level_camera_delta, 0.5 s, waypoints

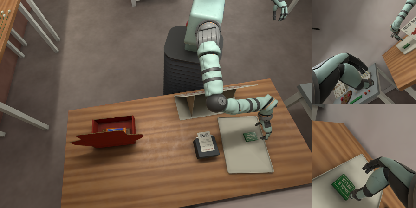R 558 934 264, -1 100 0, 24 1 -97, 63, tips 13 1 105, 18 77 105, 4 77 105. L 721 714 908, 14 87 -48, -30 49 82, 26, tips 13 -20 105, 18 -59 105, 3 -59 106. Base. Camera 1053, -4 90 43, 100 4 0

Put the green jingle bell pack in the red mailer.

R498601494499507499501t500501500i500499500m500499500 L500500500500500500499t500500500i500501500m500500500 B500500500
